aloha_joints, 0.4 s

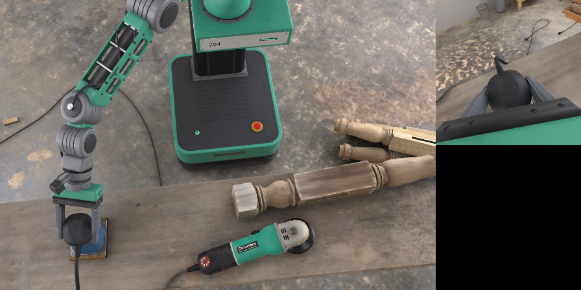R joints 44 55 30 33 -22 18 -15, 708 -463 103, 69 -18 -70, -25 -97 0, 78. Torso joints 497. Camera 1019 -132 1243, -42 4 -91, 11 99 0
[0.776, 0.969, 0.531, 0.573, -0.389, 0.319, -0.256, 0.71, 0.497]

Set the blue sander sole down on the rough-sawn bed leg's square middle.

[0.777, 0.890, 0.537, 0.610, -0.394, 0.351, -0.242, 0.62, 0.497]
